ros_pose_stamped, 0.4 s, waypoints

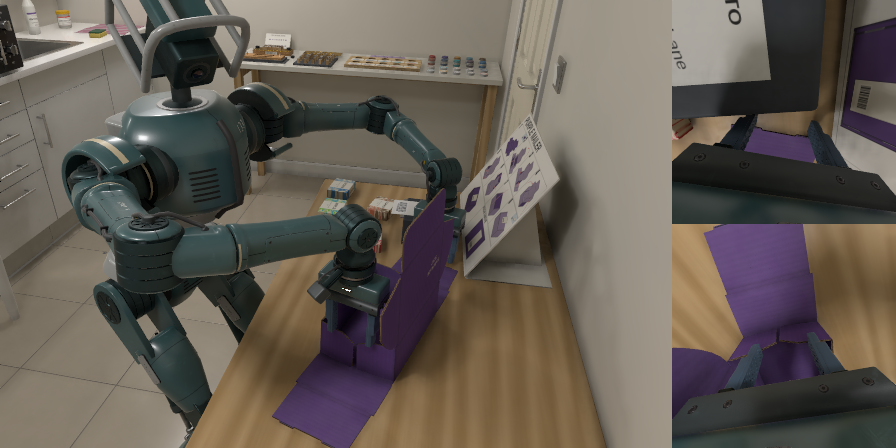R 488 -109 87, -1 1 -100, -100 -4 1, 63. L 482 306 18, 1 -2 -100, 100 4 1, 70. Base. Camera 822 -729 706, -44 74 -50, 85 52 1
right_pose: {position: {x: 0.4876, y: -0.1094, z: 0.0868}, orientation: {x: 0.722, y: -0.692, z: -0.008, w: 0.002}}
right_gripper: {position: 0.0633}
left_pose: {position: {x: 0.4825, y: 0.3063, z: 0.0177}, orientation: {x: 0.692, y: 0.721, z: 0.000, w: 0.011}}
left_gripper: {position: 0.0698}
base: {forward: 0.0000, left: 0.0000, turn_left: 0.000}

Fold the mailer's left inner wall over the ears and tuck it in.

right_pose: {position: {x: 0.4893, y: -0.1097, z: 0.0748}, orientation: {x: 0.724, y: -0.690, z: -0.001, w: -0.002}}
right_gripper: {position: 0.0618}
left_pose: {position: {x: 0.4842, y: 0.3073, z: 0.0077}, orientation: {x: 0.693, y: 0.721, z: 0.000, w: 0.010}}
left_gripper: {position: 0.0708}
base: {forward: 0.0000, left: -0.0001, turn_left: 0.000}
